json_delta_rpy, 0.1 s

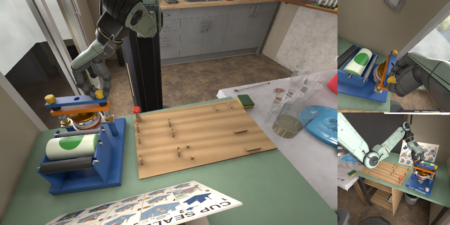R 386 -443 1030, 0 0 -100, -69 -73 0, 17, tips 20 38 148, 31 75 149, 8 72 149, -14 52 68. Camera 851 -519 1328, -57 44 -69, 62 79 -1

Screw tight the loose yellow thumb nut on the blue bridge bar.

{"arm": {"position": {"x": -0.1, "y": -1.6, "z": 1.0}, "rotation": {"roll": 0.0, "pitch": 0.0, "yaw": 1.3}, "grip": 0.02, "thumb": {"thumb_x": -1.6, "thumb_y": -5.6, "thumb_z": 1.6}, "index": {"index_x": 0.5, "index_y": 3.0, "index_z": 1.1}, "middle": {"middle_x": 0.1, "middle_y": 1.8, "middle_z": 0.8}}}
